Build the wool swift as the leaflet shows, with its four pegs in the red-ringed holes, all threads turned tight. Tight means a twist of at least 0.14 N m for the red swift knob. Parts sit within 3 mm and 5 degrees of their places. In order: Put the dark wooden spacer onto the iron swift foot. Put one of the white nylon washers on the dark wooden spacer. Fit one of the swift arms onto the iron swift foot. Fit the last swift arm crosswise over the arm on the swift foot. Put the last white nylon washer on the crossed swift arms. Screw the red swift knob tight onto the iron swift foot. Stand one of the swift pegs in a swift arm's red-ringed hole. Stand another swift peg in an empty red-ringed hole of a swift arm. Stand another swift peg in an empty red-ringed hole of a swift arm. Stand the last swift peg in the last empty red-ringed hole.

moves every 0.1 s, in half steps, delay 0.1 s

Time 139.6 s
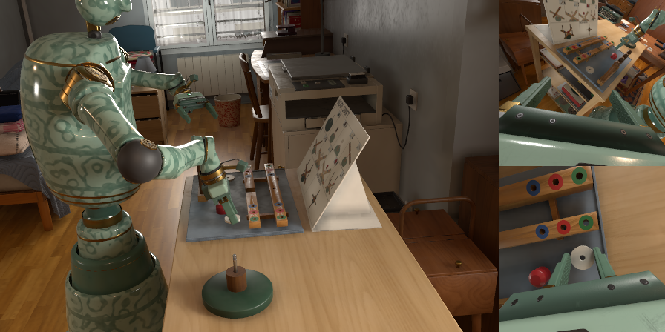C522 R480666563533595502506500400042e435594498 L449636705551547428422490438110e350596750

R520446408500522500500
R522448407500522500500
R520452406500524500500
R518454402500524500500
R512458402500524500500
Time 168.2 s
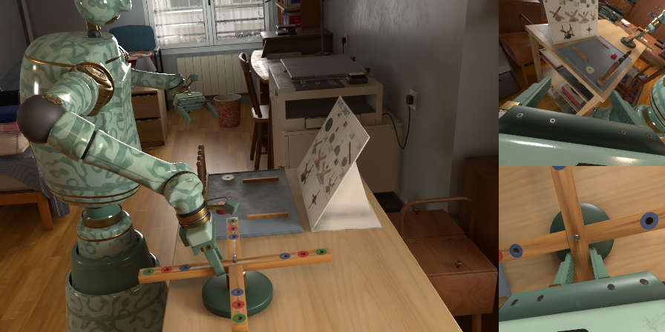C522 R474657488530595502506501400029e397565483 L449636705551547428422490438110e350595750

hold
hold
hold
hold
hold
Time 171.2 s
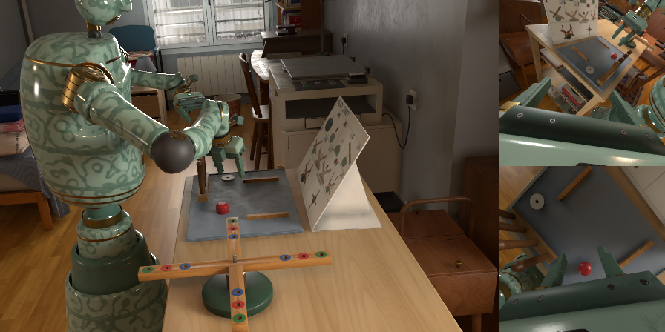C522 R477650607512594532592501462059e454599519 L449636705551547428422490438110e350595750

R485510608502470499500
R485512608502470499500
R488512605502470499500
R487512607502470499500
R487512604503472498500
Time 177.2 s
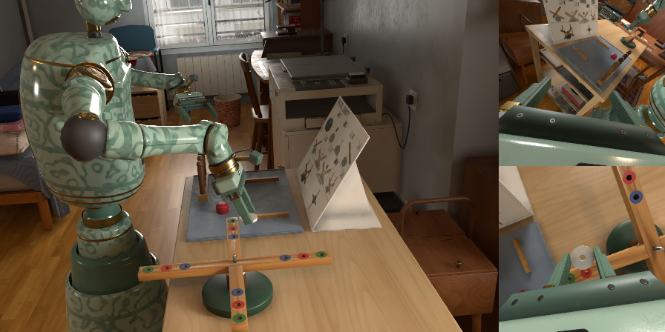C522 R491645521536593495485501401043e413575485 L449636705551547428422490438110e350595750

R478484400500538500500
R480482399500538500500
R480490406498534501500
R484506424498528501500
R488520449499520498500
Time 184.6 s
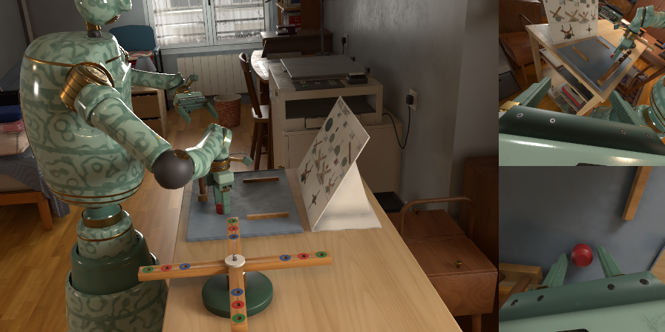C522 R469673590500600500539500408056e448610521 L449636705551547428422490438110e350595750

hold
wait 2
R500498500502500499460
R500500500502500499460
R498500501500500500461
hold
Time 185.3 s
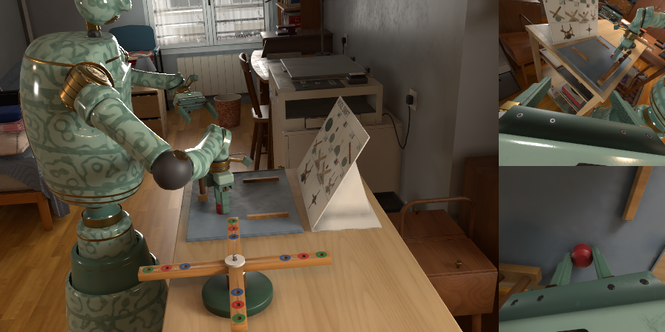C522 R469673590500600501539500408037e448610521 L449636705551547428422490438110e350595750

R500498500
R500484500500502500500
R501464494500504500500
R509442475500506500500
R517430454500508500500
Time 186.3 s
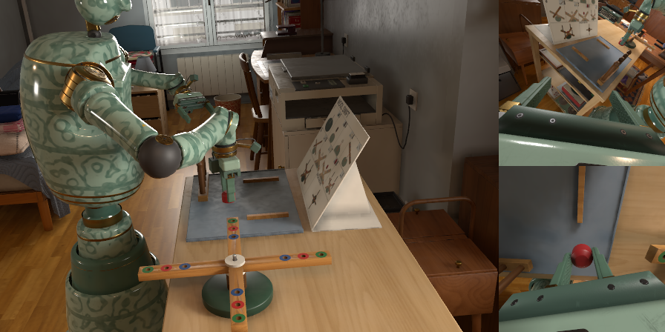C522 R477654571500600501531501405037e444595506 L449636705551547428422490438110e350595750

R535464405498508501500
R532466401500510500500
R528468399499510498500
R521470397499508498500
R513474396500508500500
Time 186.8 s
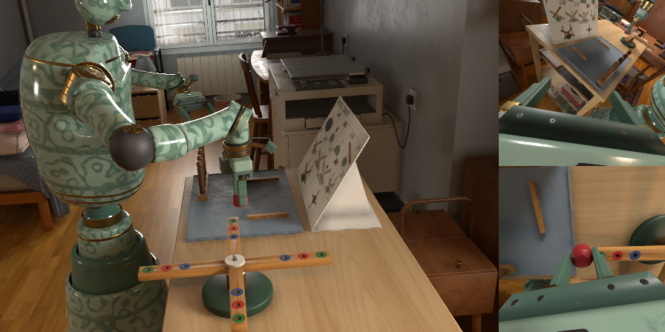C522 R486644544500600501523501403037e433585495 L449636705551547428422490438110e350595750

R506480394498508501500
R499486392498508501500
R492490392500510500500
R486494391499510498500
R485494393499508498500
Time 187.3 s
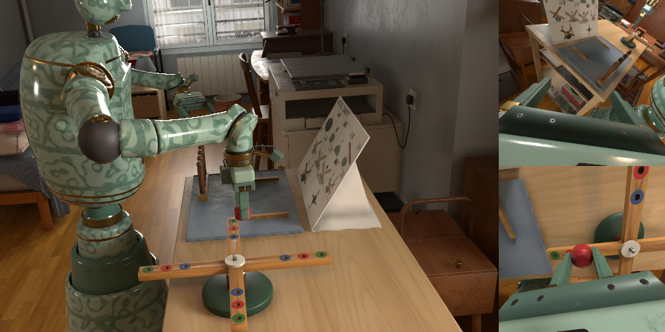C522 R487640515500600501515501401037e420578488 L449636705551547428422490438110e350595750

R483498397500508500500
R485510413498508501500
R488522433498508501500
R493526462499508498500
R496524485499508498500
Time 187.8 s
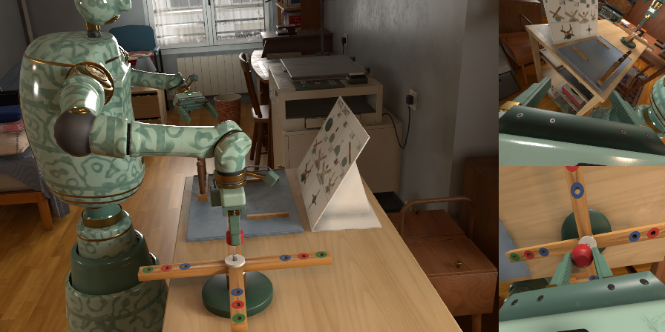C522 R483641490499600501508501400037e412573485 L449636705551547428422490438110e350595750

R499514496
R500506500500502500500
hold
hold
R498498501
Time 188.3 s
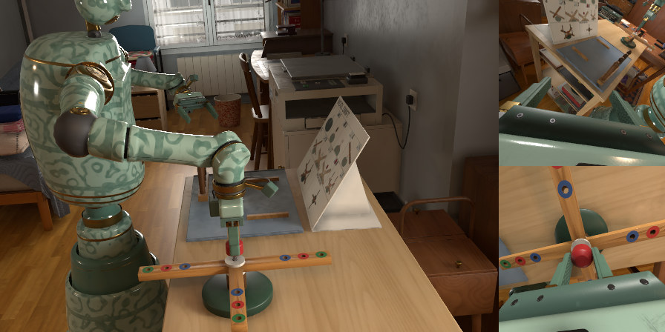C522 R482645488500600500504500400037e412573485 L449636705551547428422490438110e350595750

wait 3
R498502501
R497508502501502502500
R498510501
R500512500
R500510500
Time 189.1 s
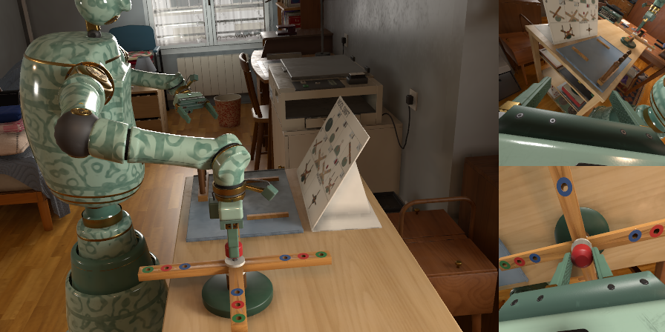C522 R482646489499600501503501400037e412574485 L449636705551547428422490438110e350595750

R498510501
hold
hold
hold
R500502500500512500500
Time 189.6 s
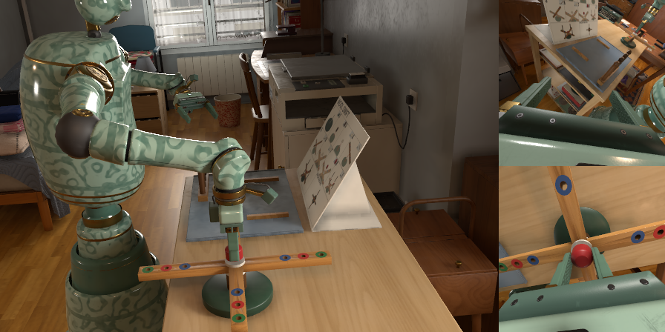C522 R482648489500600501503501400037e413574485 L449636705551547428422490438110e350595750

R500504500500530500500
R500502500498562501500
R497502500498590501500
R497502500498602501500
R497502500498606501500
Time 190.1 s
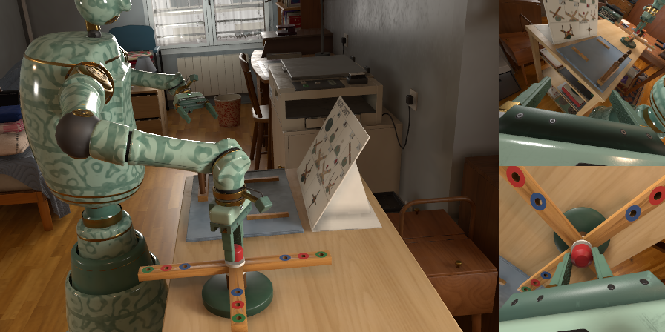C522 R482649489500600501453501412037e413574485 L449636705551547428422490438110e350595750

R497502500498606501500
R497502500498604501500
R497502500500604503500
R497502500500604503500
R497502500498606504500
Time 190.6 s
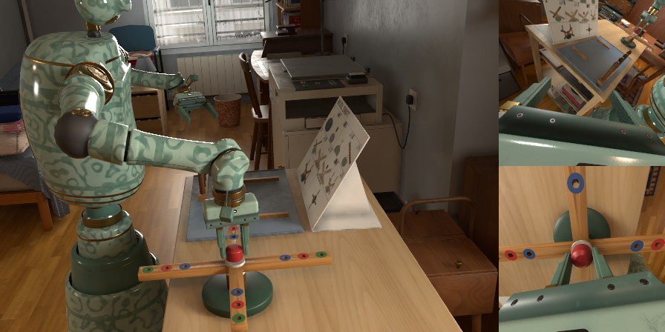C522 R482649489501600501400501500037e412574485 L449636705551547428422490438110e350595750

R497502500498606504500
R497502500500604503500
R497502500500604503500
R497502500500606503500
R497502500501606502500
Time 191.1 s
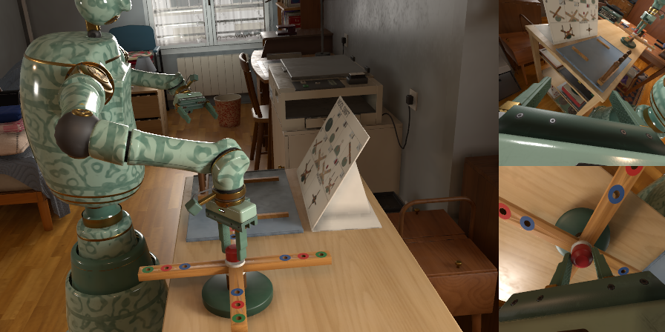C522 R482649489500600500445500583037e412574485 L449636705551547428422490438110e350595750

R498502501501604502500
R498502501500604503500
R498502501500604503500
R498502501500606500500
R497502500500606500500
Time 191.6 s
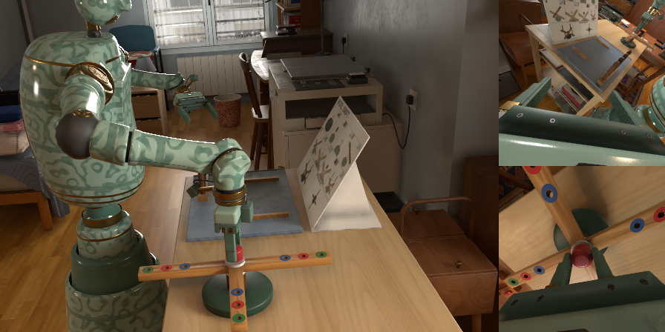C522 R482649489499600500529500596037e413574485 L449636705551547428422490438110e350595750

R497502500498606501500
R498502501498604501500
R498502501498604501500
R498502501500606503500
R498502501500606503500
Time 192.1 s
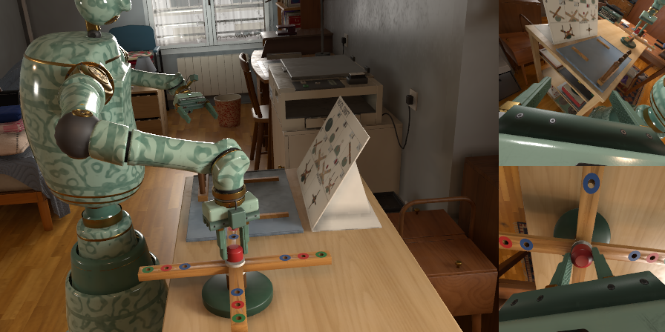C522 R482649489500600500596500529037e412574485 L449636705551547428422490438110e350595750

R497502500498604501500
R497502500498602501500
R497502500500588503500
R498502501501568502500
R498502501500538500500
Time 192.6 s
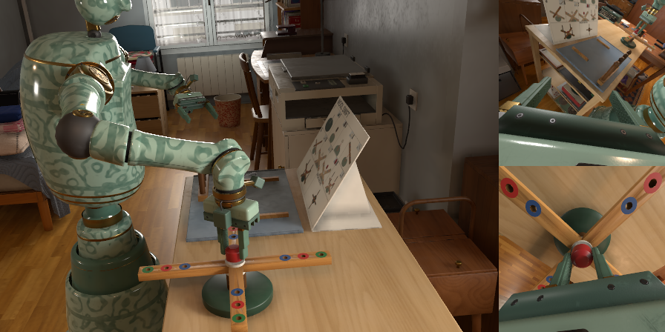C522 R482649489500600500583500444037e413574485 L449636705551547428422490438110e350595750

hold
hold
hold
R497502500501486502511
R497502500501468502500
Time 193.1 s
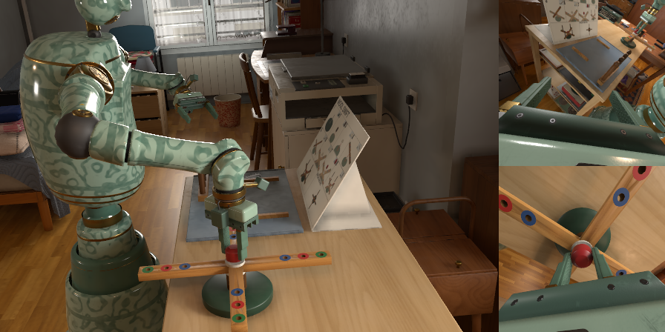C522 R482649489500600500578500438048e413574485 L449636705551547428422490438110e350595750

R500500500500438500500
R500498500502412499500
R500498500502400499500
R499498498500396500500
R500500500500396500500
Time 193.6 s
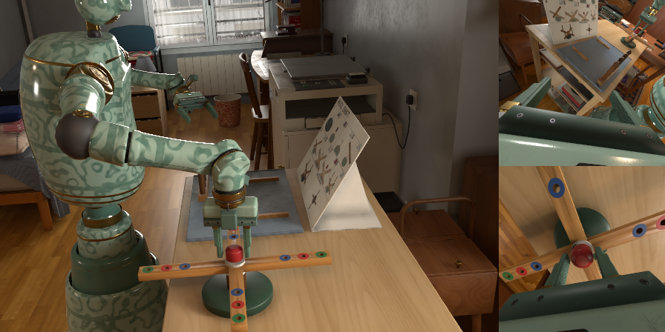C522 R482649489500600500600500501048e413574485 L449636705551547428422490438110e350595750

R500500500502396499500
R500500500502396499500
R500498500502396499500
R498498501500396500500
R497500500500396500500
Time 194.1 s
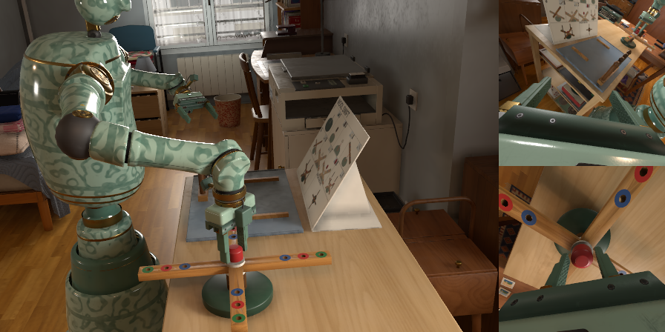C522 R482649489500600501556500583048e413575485 L449636705551547428422490438110e350595750

R500500500502396499500
R500500500502398499500
R500500500500398500500
R500498500500396500500
R500498500502396499500
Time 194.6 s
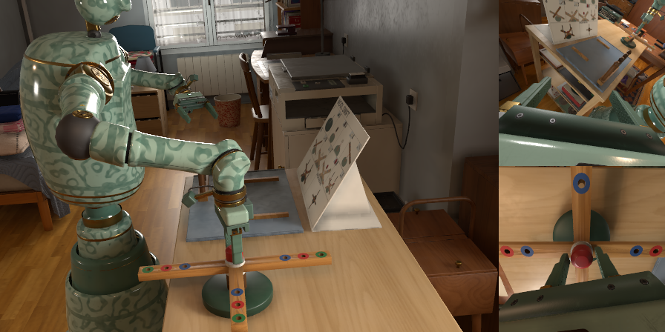C522 R482649489499600500464500593048e413575485 L449636705551547428422490438110e350595750

R499500498502396499500
R499500498500396500500
R500500500500396500500
R498500501502396499500
R500498500502398499500
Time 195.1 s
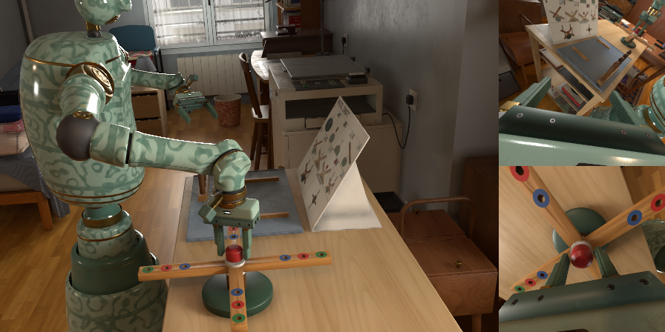C522 R482649489499600500401499513048e413575485 L449636705551547428422490438110e350595750

R500498500502398499500
R500500500502396499500
R499500498500396497500
R499498498500396497500
R498498501500396500500
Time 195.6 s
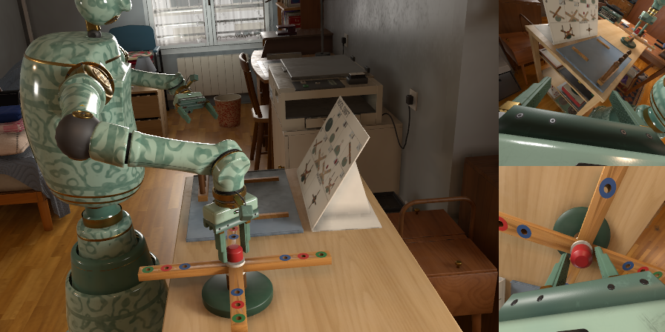C522 R482649488500600500433500426048e412575485 L449636705551547428422490438110e350595750

R498500501500398500500
R500500500502396499500
R500498500502398499500
R500500500500414500500
R500500500500432500500
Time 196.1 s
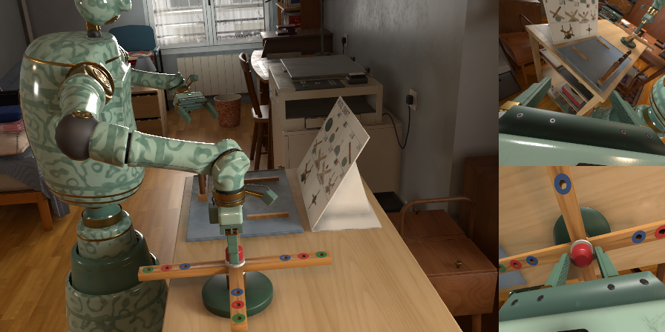C522 R482649489499600500518500402048e413575485 L449636705551547428422490438110e350595750

R500500500500462500500
hold
hold
R499498498500512500460
R499498498500530500460
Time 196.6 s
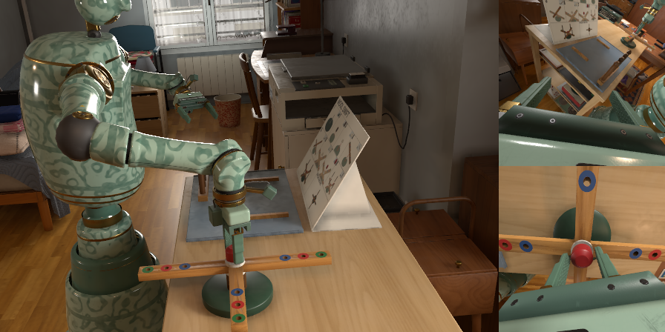C522 R482649489499600500533500406046e413575485 L449636705551547428422490438110e350595750

R500500500500562500463
R500500500500588500500
R500500500500602500500
R500500500498604501500
R500500500498604501500
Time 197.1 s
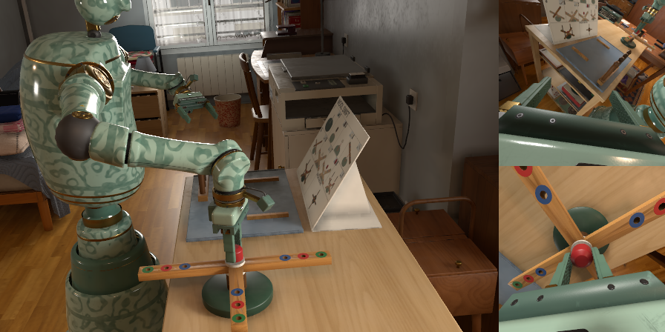C522 R482649489500600501464501407037e412575485 L449636705551547428422490438110e350595750

R499500498498604501500
R499500498498602501500
R499500498498602501500
R499500498498604501500
R499500498497604502500
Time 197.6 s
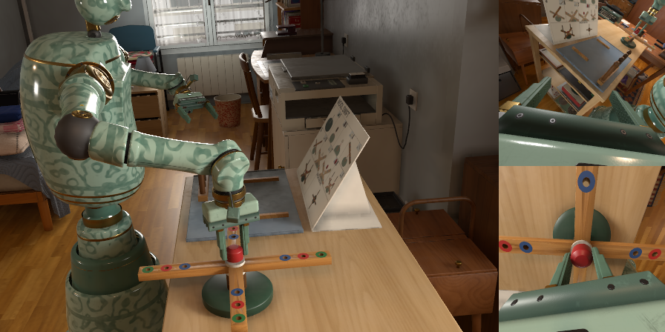C522 R482649489500600501403501476037e412575485 L449636705551547428422490438110e350595750

R499500498498604504500
R499500498500604503500
R497500500500604503500
R497500500500604503500
R497500500500602503500
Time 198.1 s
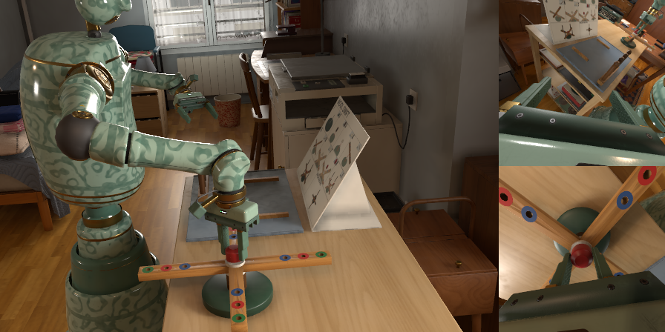C522 R482649489500600500425500567037e412575485 L449636705551547428422490438110e350595750

R497500500498602501500
R497500500500604500500
R497500500501604502500
R497500500500604503500
R497500500498604501500
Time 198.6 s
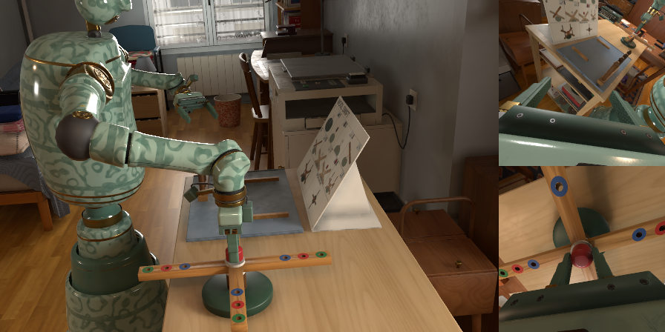C522 R482649489500600500512500599037e412575485 L449636705551547428422490438110e350595750

R497500500500602500500
R497500500498602501500
R497500500500604503500
R497500500498604501500
R497500500498604501500
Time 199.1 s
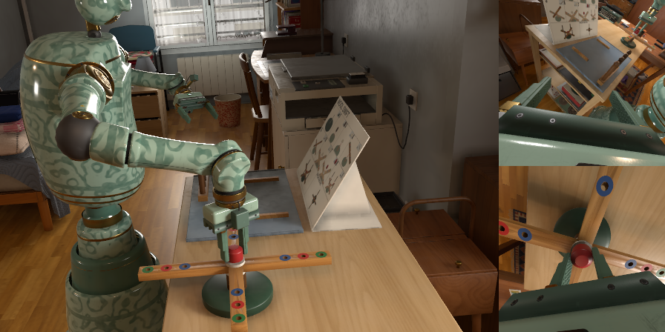C522 R482649489500600500588500547037e412575485 L449636705551547428422490438110e350595750

R497500500498604501500
R498500501500604503500
R498500501500600503500
R498500501500586500500
R498500501500566500500
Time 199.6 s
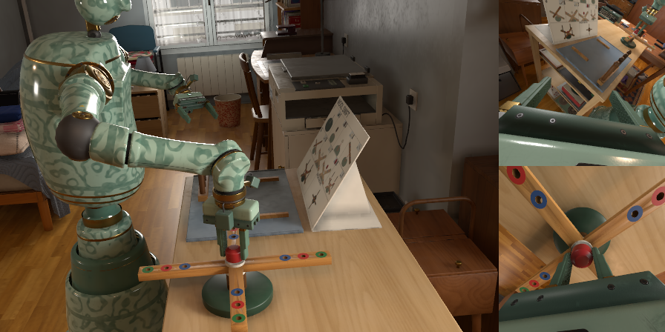C522 R482649489500600500590500456037e412575485 L449636705551547428422490438110e350595750

R498500501501538502500
hold
R498500501500502500500
hold
hold
R498500501501488502511
